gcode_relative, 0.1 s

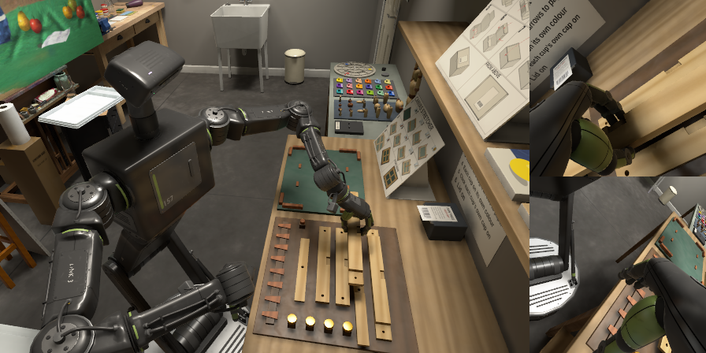R 346 -98 155, 0 1 -100, -62 78 0, 96, tips 15 -12 123, 21 106 124, 4 106 125, -13 107 122, -28 104 102. L 505 333 94, 1 1 -100, -91 -41 -1, 35, tips 15 -20 124, 24 -70 125, 7 -70 125, -10 -43 56, -22 -42 51. Base. Camera 707 -465 926, -45 65 -61, 83 55 -3

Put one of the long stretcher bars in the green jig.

T2 G91 G1 X-25.7 Y10.6 Z-0.2 A0.0 B0.0 C0.0 S19.7
T2 M100 (thumb) 0.1 0.9 0.5
T2 M100 (index) 0.0 -1.3 0.2
